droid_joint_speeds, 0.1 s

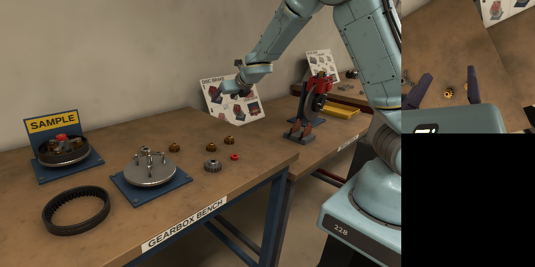R joints 51 28 -44 119 -62 -8 -92, 71 -551 175, -14 -68 -72, -98 22 -2, 72. Torso joints 515. Base. Camera 741 65 431, -58 -70 -42, -77 64 1

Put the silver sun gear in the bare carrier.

[-0.51, 0.18, -0.47, 0.02, -0.23, -0.66, 0.42, 0.00, -0.010, 0.000, 0.000, 0.00]
